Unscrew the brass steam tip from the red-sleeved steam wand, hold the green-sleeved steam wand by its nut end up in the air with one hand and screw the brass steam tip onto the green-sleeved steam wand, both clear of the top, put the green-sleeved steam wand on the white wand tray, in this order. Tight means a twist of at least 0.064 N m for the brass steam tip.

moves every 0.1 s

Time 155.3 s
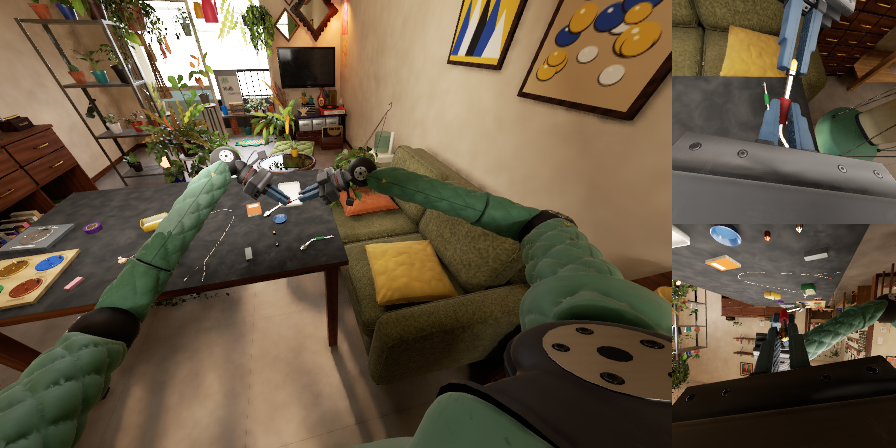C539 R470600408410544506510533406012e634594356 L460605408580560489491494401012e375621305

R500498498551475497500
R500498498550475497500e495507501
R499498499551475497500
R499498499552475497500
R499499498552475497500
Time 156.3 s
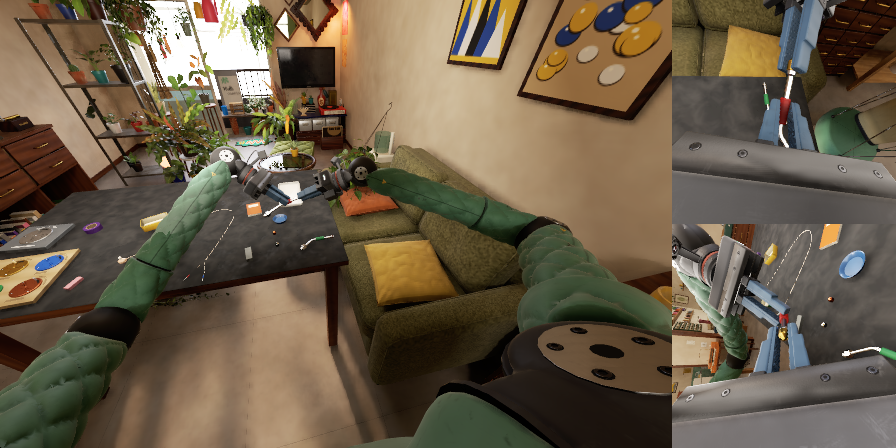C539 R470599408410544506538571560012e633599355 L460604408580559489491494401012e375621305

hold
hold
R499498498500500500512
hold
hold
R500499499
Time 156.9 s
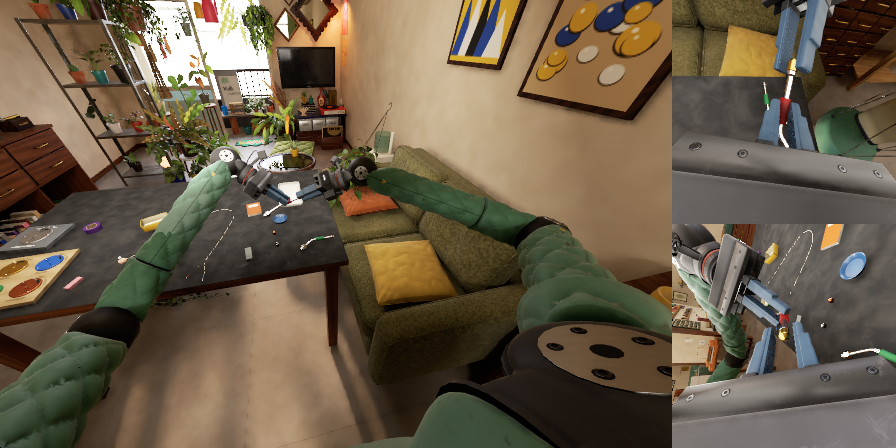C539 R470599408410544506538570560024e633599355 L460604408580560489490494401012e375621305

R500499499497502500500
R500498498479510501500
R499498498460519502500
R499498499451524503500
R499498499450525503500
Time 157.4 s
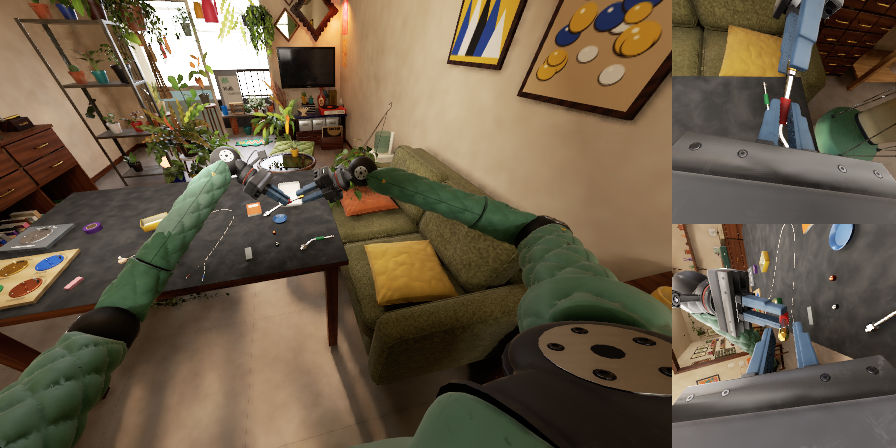C539 R470600408410544506544589511024e633598355 L460604408580560489490494401012e375621305

R500498498449525503500
R500498498449525503500e498496503
R499498498449525503500
R499498499449525503500
R499499499448525503500
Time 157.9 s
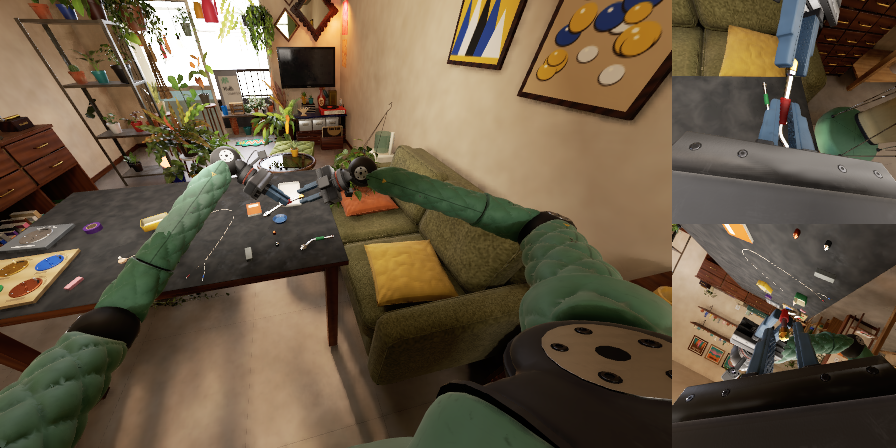C539 R470599408410544506522555420024e634595356 L460604408580560489490494401012e375621305

R500499499449525503500
R500499498450525503500
R500498498450524503500e498495503
R499498499448525503500
R499497499450525502500
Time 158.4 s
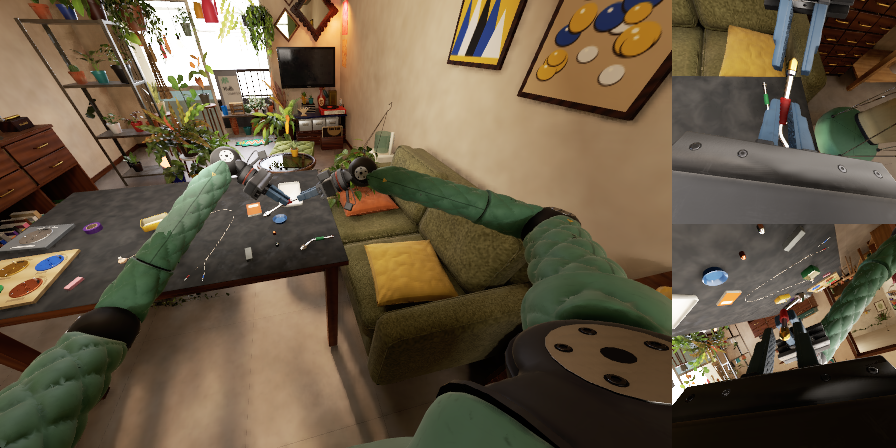C539 R470600408410544506478466409024e635592356 L460605408580560489490494401012e375621305

R499499498449525502500
R500498498449525503500
R500499498449525503500
R499498499449525503500
R499498499449525503500
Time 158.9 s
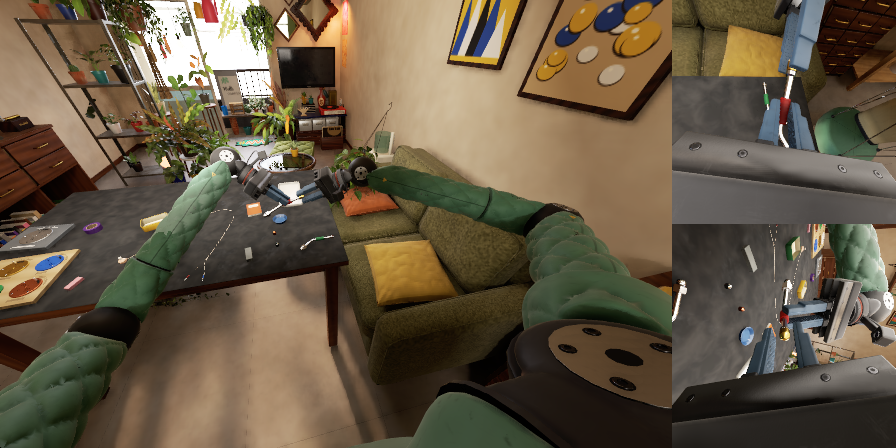C539 R470600408410544506456411490024e635590357 L460605408580560489490494401012e375621305

R499498499449525503500e499495503
R500498498449525503500
R500498498450524503500
R499498498449525503500
R499498499449525502500
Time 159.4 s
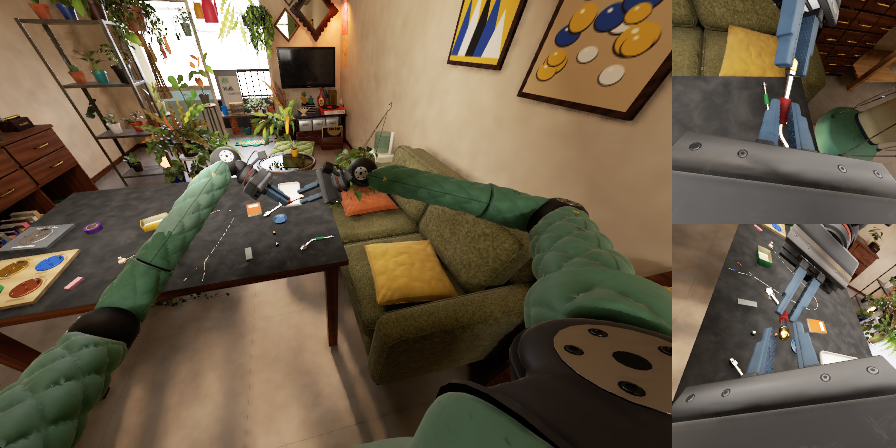C539 R470600408410543506479445580024e636586357 L460605408580560489490494401012e375621305

R500499499449525502500
R500498499452523503500
R500498498470515502500
hold
R499498498498501500500
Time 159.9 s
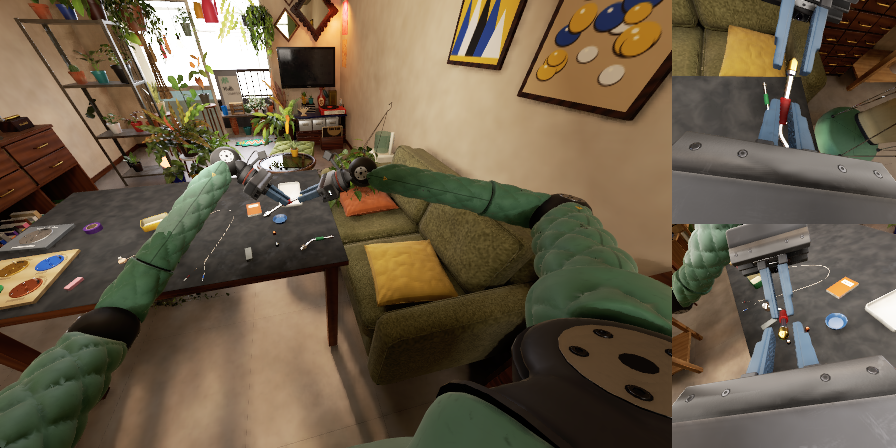C539 R470600408410544506509505599024e636583357 L460605408580560489490494401012e375621305

hold
hold
R499498499501499500476
hold
hold
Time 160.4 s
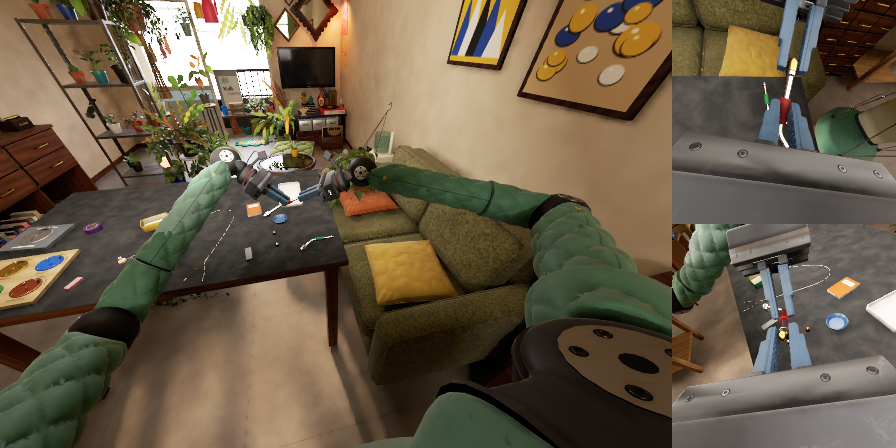C539 R470600408410544506509505599012e636584358 L460605408580560489491494401012e375621305

hold
R500499498503499500500
R500499499521490499500
R500498499540481497500e495506502
R499498499549477497500
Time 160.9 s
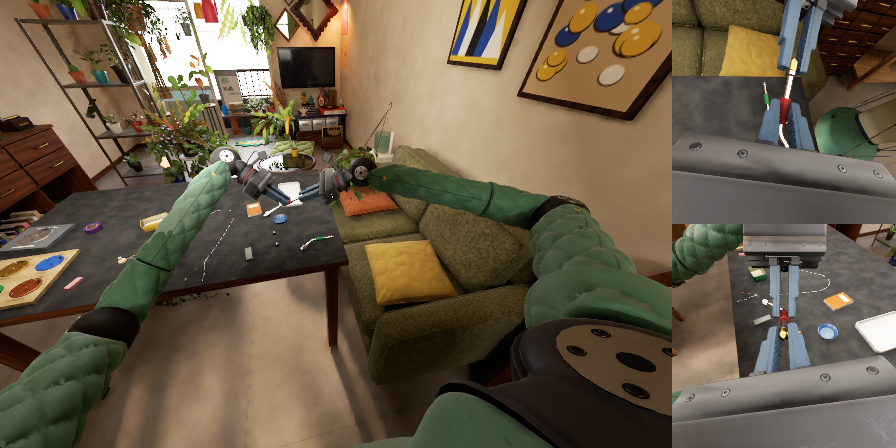C539 R470600408410544505494476597012e636585357 L460605408579560489491494401012e375621305

R499498498551476497500
R500499499552475497500
R500498499551475497500
R500498499551476497500
R499498499551476498500e496508501
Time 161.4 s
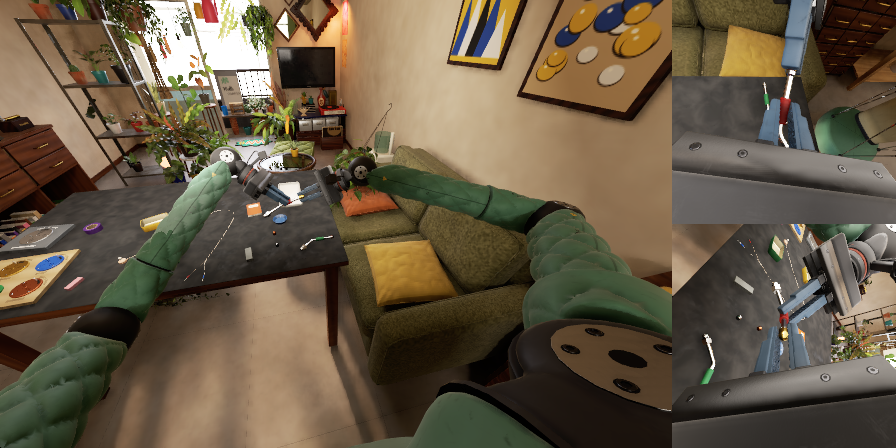C539 R470600407411545505459413528012e635588357 L460605408579560489490494401012e375621305

R499498499552475498500
R500498499552475497500
R500498499551476498500 L499498498500500499500
R500498499551475498500
R500498498551476497500
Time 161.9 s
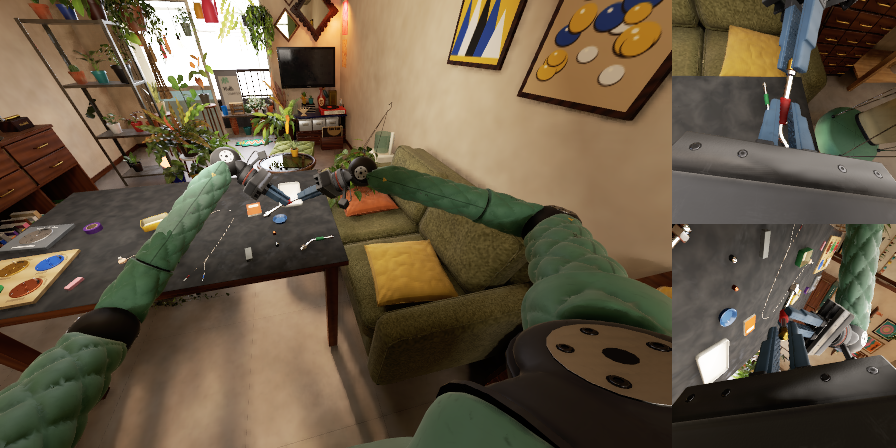C539 R470600408410544505465437431012e635592356 L460605408580560489491494401012e375621305

R500498499551476497500
R500499499551475498500e495507501
R500499499552475498500 L500499499
R500498499551476497500
R500497499551475497500
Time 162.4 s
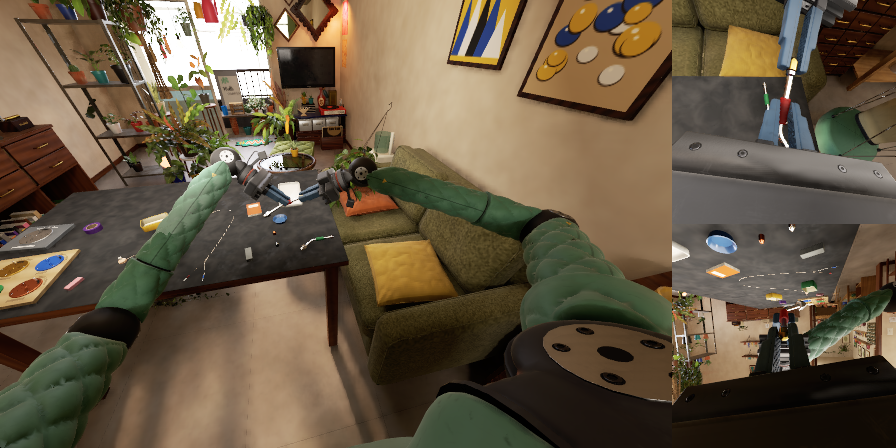C539 R470600408410544506506524403012e634594356 L460605408580559489490494401012e375621305

R499498499551475497500
R499498499552475498500
R500498498552475498500 L499498498
R500498499552475497500e496506501
R500498499551476497500
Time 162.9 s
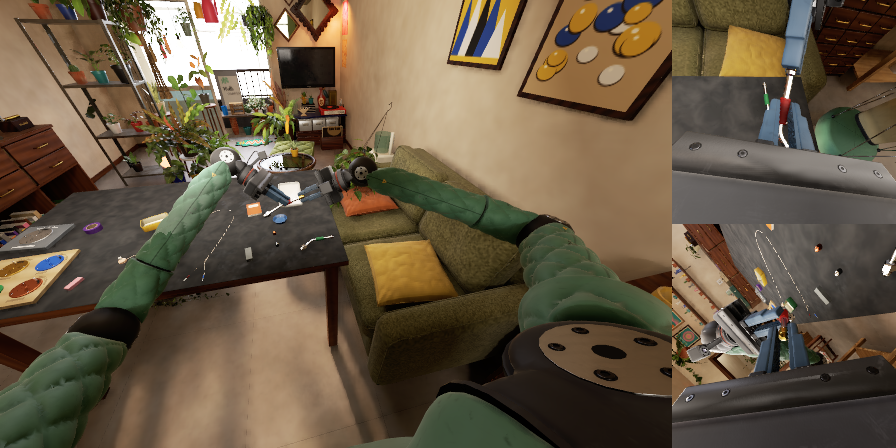C539 R470600407410544505541587473012e633597355 L460605408580560489491494401012e375621305

R500497499550476498500
R500498499550476498500
R500498499548477497500
R500498499532485498500
hold
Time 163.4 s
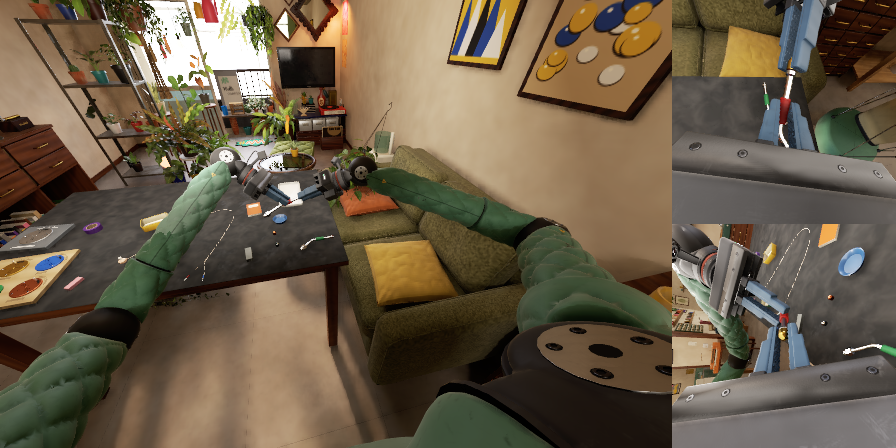C539 R470600408411544506539571559012e632600355 L460605408580559489491494401012e375621305

hold
hold
R500498499500500500512
hold
hold
hold
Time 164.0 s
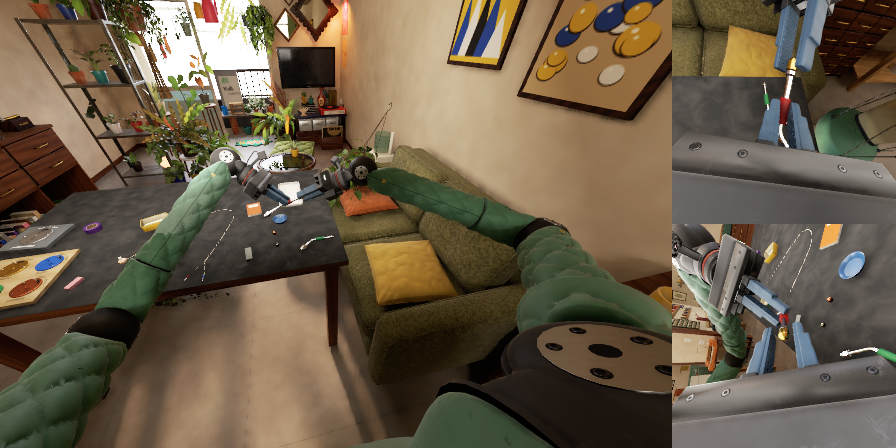C539 R470600408411544505538570560024e633600355 L460605408580559489491494401012e375622305

hold
hold
R499498498489506501500
R499498498469516502500e499498502
R499498498455522503500
R500498499449525503500
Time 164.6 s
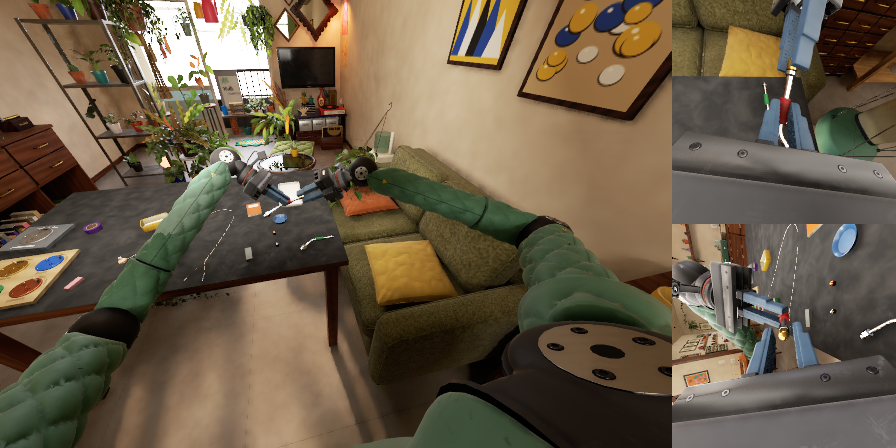C539 R470600407410544506544587521024e633598355 L460605408580559489491494401012e375621305

R500499499449525503500
R499498499450525503500
R499498498449525503500
R499498498449525503500e498497503
R500498498449524503500
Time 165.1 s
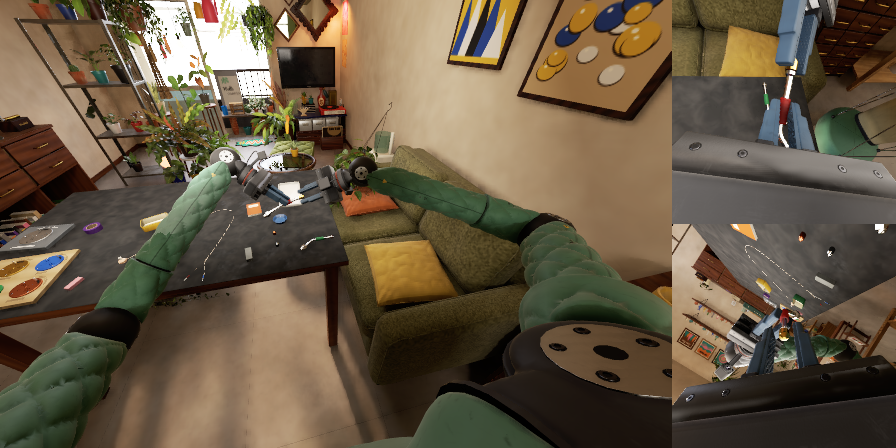C539 R470600408410544506525562426024e634596355 L460605408580559489491494401012e375622305

R500498499449524503500
R500498499449525503500
R499498499449526503500
R499499498450525502500e499496503
R499499498450524503500
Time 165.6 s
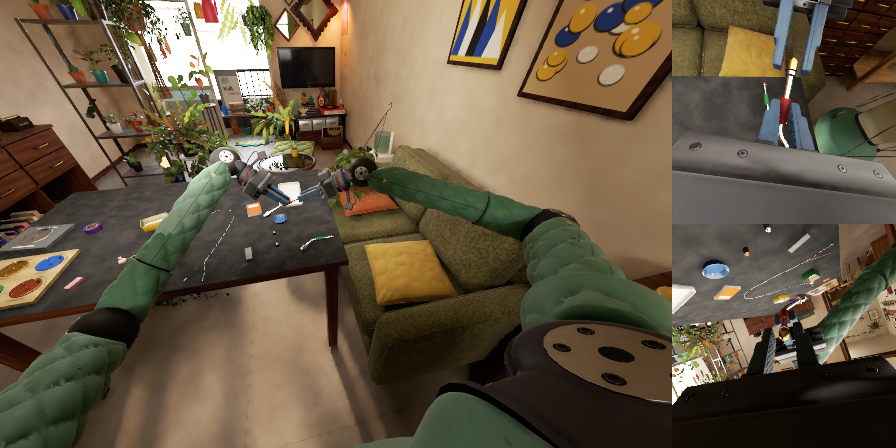C539 R470600408410544506481474405024e635593356 L460605408580559489491494401012e375622305

R500497499450525503500
R500499499450525503500
R500498498449525503500
R499498498448525503500e497496504
R499498499448525503500
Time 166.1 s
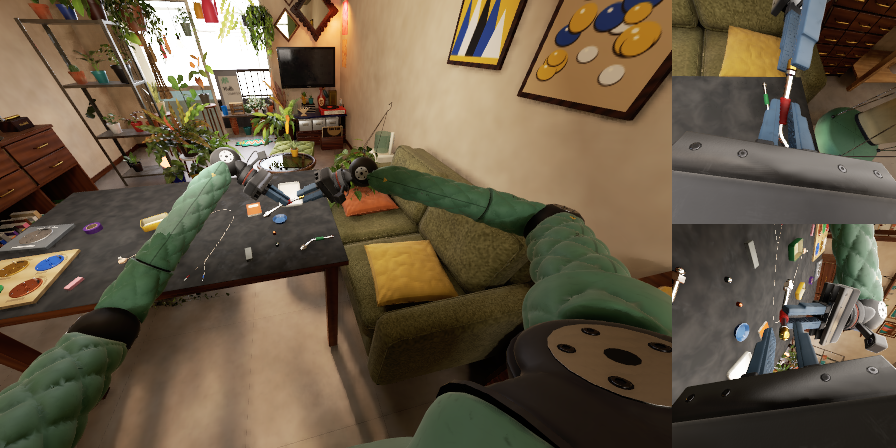C539 R470600407410544506456412480024e635589356 L460605408580559489491494401012e375621305

R499498499450524503500
R499498498450524503500
R500498498449525502500
R500499498449525502500
R499498499449525503500e497494504
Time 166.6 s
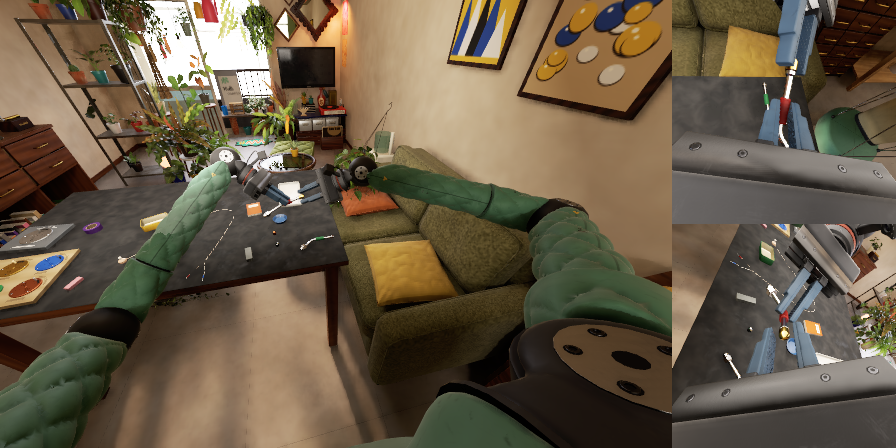C539 R470600407410544506474438574024e636586357 L460605408580559489491494401012e375621305

R499498499449525503500
R500498499449525503500
R500499498460519502500
R499498498481509501500
hold
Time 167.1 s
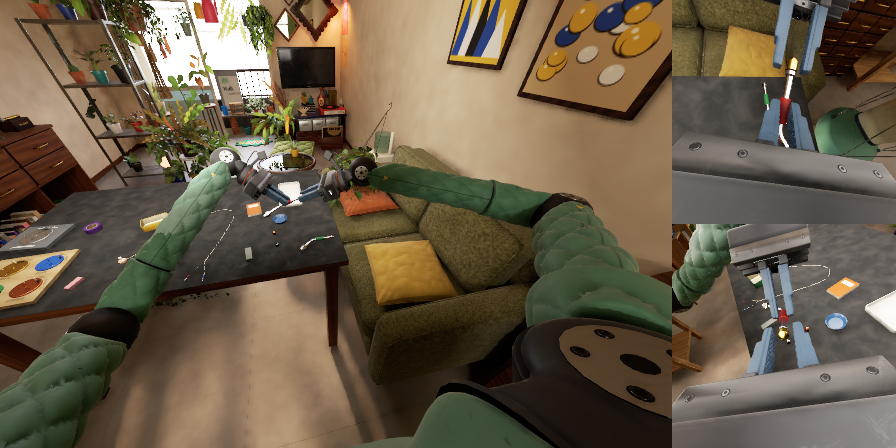C539 R470600408410544506509506599024e636583358 L460605408580559489491494401012e375621305

hold
hold
R500498499501500500476
hold
hold
hold
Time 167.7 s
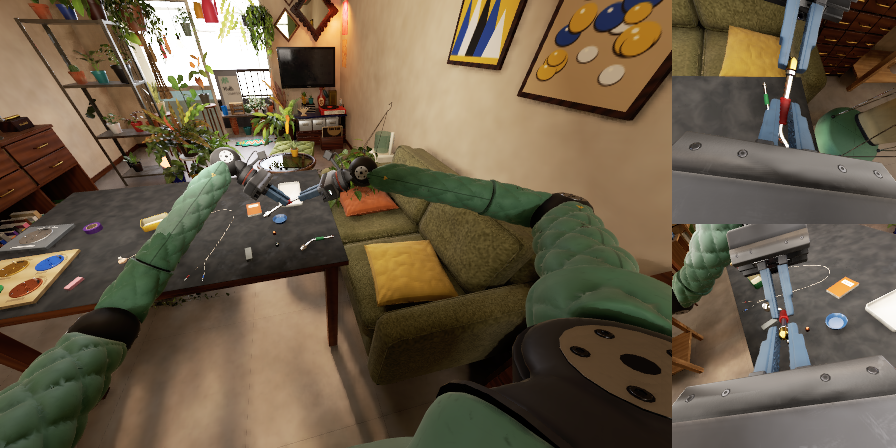C539 R470599408410544506509505599012e637583357 L460605408580559489491494401012e375621305

hold
hold
R499499498511494499500
R499499498531485498500
R499498498545478497500
R499498499551475497500
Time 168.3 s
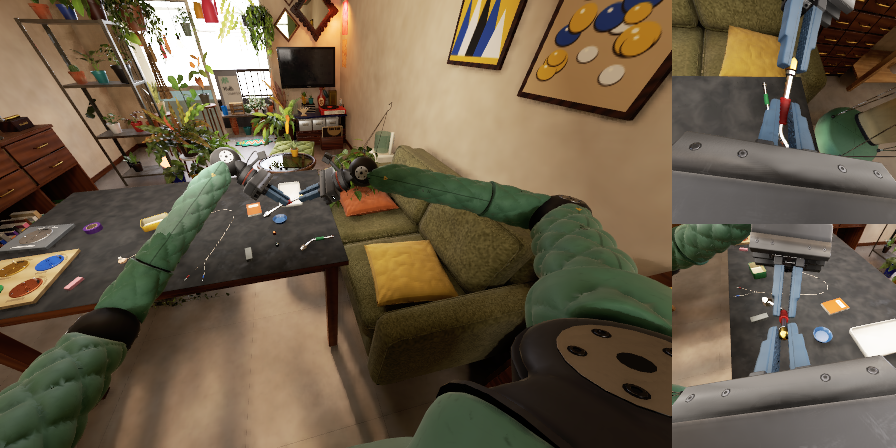C539 R470599407410544506490467594012e636585357 L460605408580559489490494401012e375622305

R499499499551476497500
R499499499551476497500
R500498499551475497500
R500498499552475497500e494507502
R499499499552475497500
